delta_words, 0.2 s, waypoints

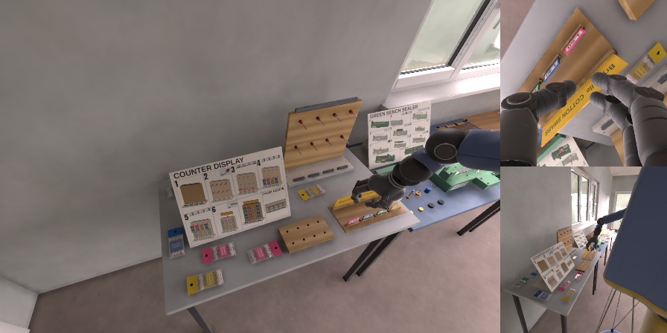R 433 699 519, -10 95 29, -82 -25 52, 19, tips 0 -22 177, 15 20 178, -15 20 178. Base. Camera 1596, 0 70 71, 100 1 0

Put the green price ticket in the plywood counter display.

R right 56 down 15 near 4 tipaway 3 cw 13 tipleft 7 open 1t500500500i500500500m500500500 B500500500
